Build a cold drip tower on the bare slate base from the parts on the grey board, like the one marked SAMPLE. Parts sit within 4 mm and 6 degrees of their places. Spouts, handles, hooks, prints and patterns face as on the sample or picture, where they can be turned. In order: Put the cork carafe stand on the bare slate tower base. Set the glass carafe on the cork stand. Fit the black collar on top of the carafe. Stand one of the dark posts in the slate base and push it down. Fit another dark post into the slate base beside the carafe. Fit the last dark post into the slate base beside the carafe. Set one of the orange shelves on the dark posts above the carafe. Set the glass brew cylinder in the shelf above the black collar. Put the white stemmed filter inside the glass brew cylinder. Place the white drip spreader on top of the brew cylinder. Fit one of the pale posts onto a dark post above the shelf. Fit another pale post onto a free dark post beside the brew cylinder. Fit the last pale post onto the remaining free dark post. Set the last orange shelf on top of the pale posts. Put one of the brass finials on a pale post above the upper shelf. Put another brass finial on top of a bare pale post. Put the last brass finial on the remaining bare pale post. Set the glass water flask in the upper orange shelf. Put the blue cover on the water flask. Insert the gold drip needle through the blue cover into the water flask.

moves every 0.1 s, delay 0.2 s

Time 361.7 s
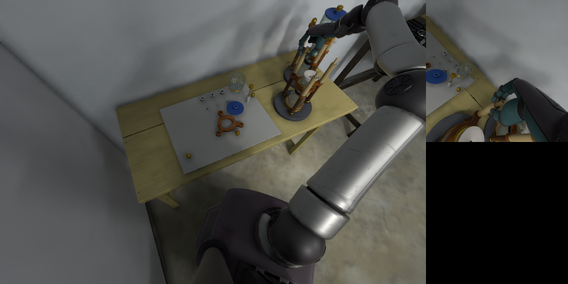C563 R592621411494600503437494578011t515535624i524561625m506561625r490543556l478541551e590566305

hold
hold
R500501499t500511497i499493498m500495499
R500500499t500504499i500498499m500498499
Rt500499500i500501500m500501500
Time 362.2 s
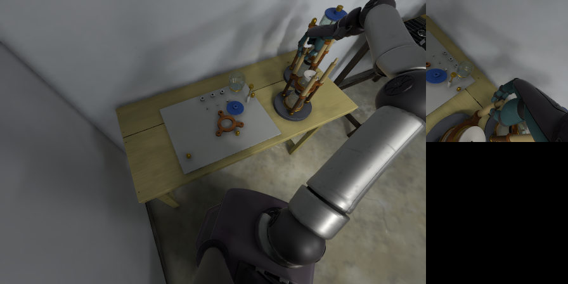C563 R592622411494600504437494578011t515535624i524561625m506561625r490543556l478541551e591566305

R500499499t500497500i500503500m500503500
R500494499t500495500i499505500m500505500
R500487499t500491500i499508500m500508500r500498504l500500503
R499477498501500500500t500493500i500505500m500505500l500499503
R500471498503500501500i500502500r500498507l501498506
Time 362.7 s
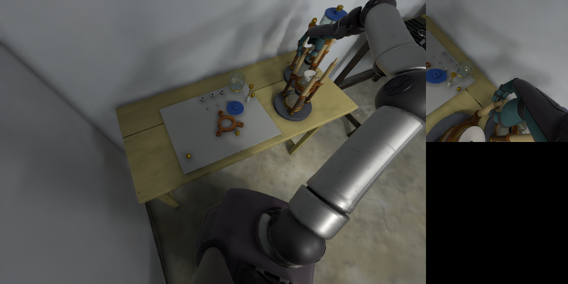C563 R592622411494600503437494578019t515531625i524565625m506565625r490543556l478541551e591566305

R504472496504500501500t500499500r500500504l500499503
R510478493i500499500r500500504l500500503
R513488492502500500500r500500502l500500502
R513496492r500500502
R509500494r500500502
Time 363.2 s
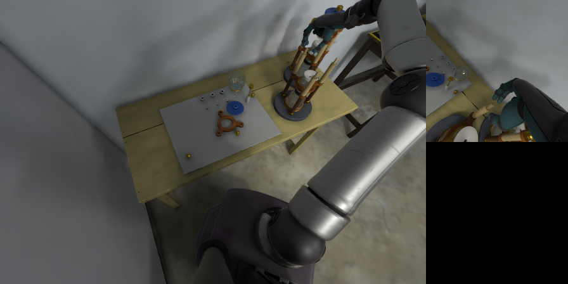C563 R594611410494600507437491577029t515525625i523569625m506569625r490541563l478540557e590563303

R505500496l501500501
Rr500499501
Rr500499501
hold
R500500499
R500503499
R500506500501500501500
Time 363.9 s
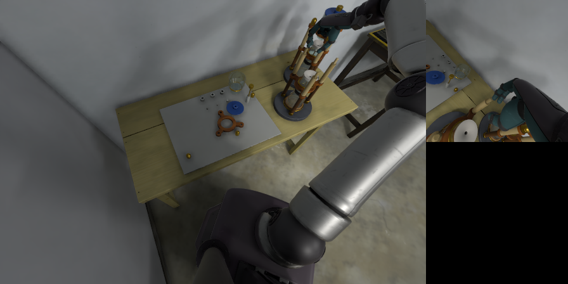C563 R597611408494600508437490577029t515525625i523568625m506569625r490540566l479540559e592563302

R500509499
R500510499
R500513499
R501515499
R501517499
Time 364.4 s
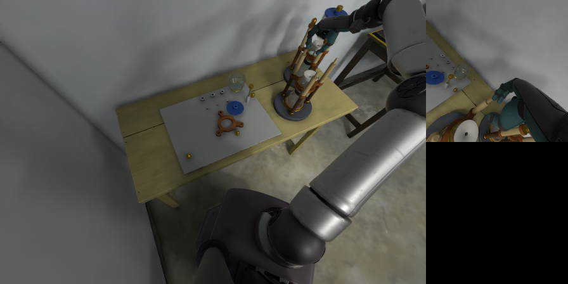C563 R597613409493599509437488577028t515525625i523568625m506569625r490540566l479540559e592563301

R501517498
R501514498
R501513498498500499500i501502501
R500510499
R500505499
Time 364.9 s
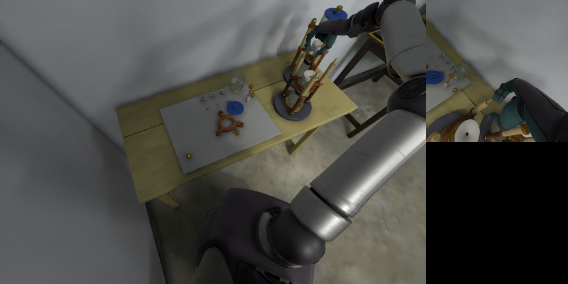C563 R597615409492599510438487577028t515525625i523568625m506569625r490540566l479540559e594564302

R499501499
R499497498
R499497498i500501501
R499497498
hold
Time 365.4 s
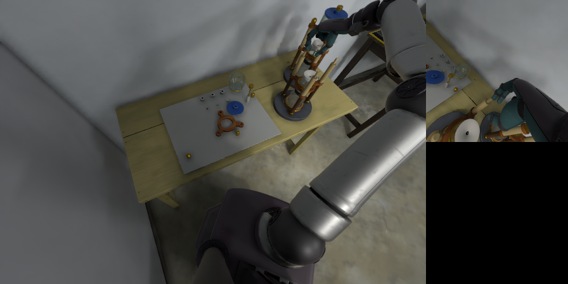C563 R597615409492599508438489577029t515525625i524569625m506569625r490540566l479540559e593564302

Ri499499500
hold
R499498499
R498493498
R495488497500499500500t500501500m500499500
R486488492500495499500
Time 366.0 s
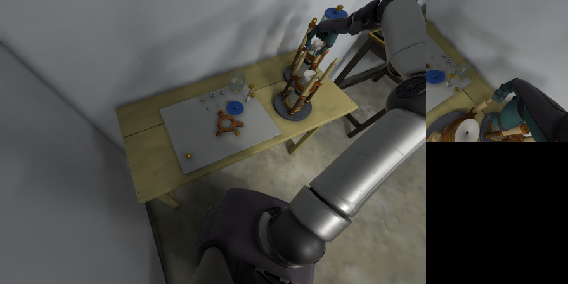C563 R597614408493599508438489577029t515525625i523569626m506569625r490540566l479540559e593564301

R474494487500491499500
R460504481499487499500
R450514477499484499500
R443521474498481499500
R441526473499480499500
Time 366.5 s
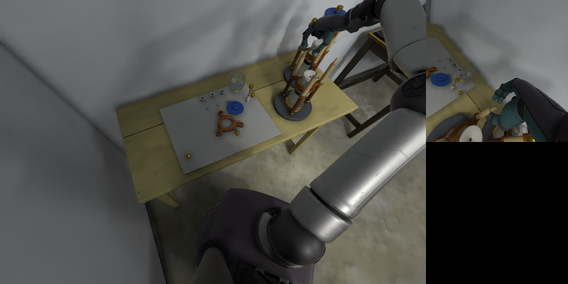C563 R589612405493600507431490572027t515526625i523569626m506568625r490540566l479540559e591560299

R441528473499481498500
R442530473499481498500
R442532474499481498500
R443533474499481499500
R444534474499482499500
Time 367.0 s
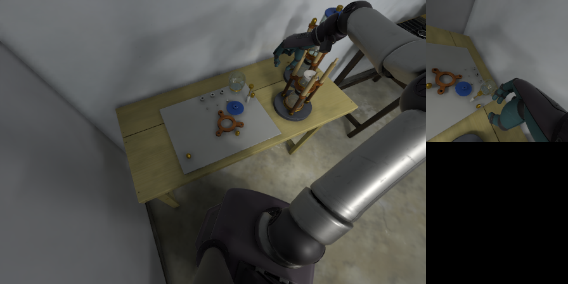C563 R565623394495600504414494550027t515526625i523569626m506568625r490540566l479540559e588554295

R445535474499482499500
R445536474499482498500
R447538475500482498500
R447539475500483498500
R448541476500483499500
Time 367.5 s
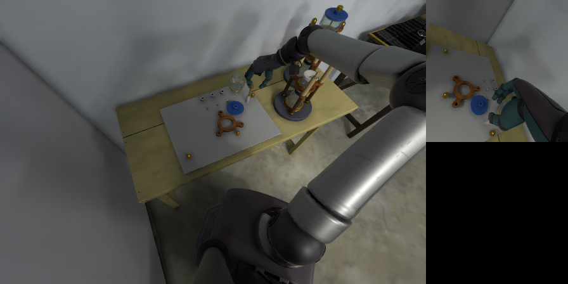C563 R540638383496600501403496524027t515526625i523569626m506568625r490540566l479540559e585555299

R450542477500483499500
R452545477500484499500
R456547479500486499500
R462549481501488499500
R472545486501491499500
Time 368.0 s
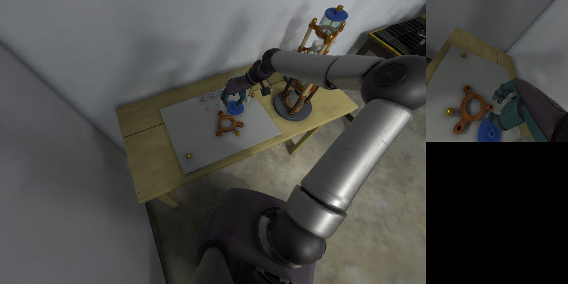C563 R518656373499600500400499499027t515526625i523569626m506568625r490540566l479540559e580561309

R482539491501494499500
R491529495
R497521497500498500500
R500511498
hold
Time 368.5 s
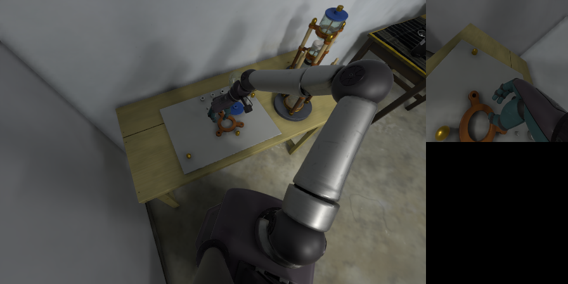C563 R506675368501600500401501486027t515526625i523569626m506568625r490540566l479540559e575571318

R500500499
hold
hold
R500504498
R500509498t500505500i500493500m500495500
R501513498500500501500
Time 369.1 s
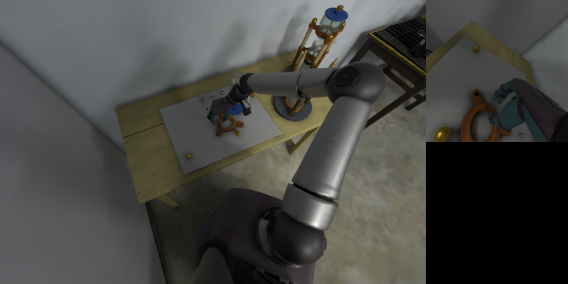C563 R506678368500600500401500485027t515526625i523569626m506568625r490540566l479540559e575573320

R501513499t500505500i500493499m500495500
R501509499t500505500i500493499m500495500
Rt500505500i500494500m500495500
Rt500499500m500495500
Ri500501500m500495500
